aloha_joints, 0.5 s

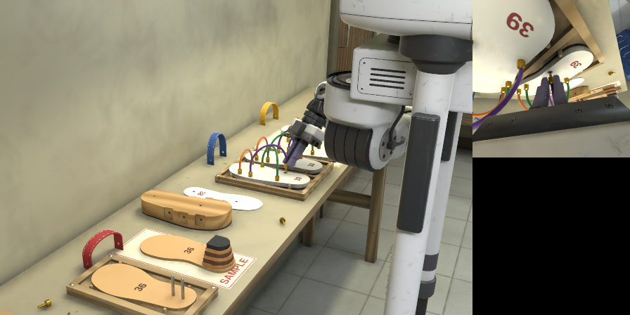R joints 105 80 -90 75 -64 87 92, 545 -450 62, 32 50 -81, -83 56 2, 11. Torso joints 669. Base. Camera 20 924 659, 42 -83 -37, -89 -45 0
[1.835, 1.390, -1.569, 1.303, -1.110, 1.513, 1.612, 0.10, 0.669, 0.000, 0.000, 0.000]

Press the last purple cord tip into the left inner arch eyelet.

[1.833, 1.380, -1.578, 1.300, -1.117, 1.503, 1.606, 0.00, 0.669, 0.000, 0.000, 0.000]
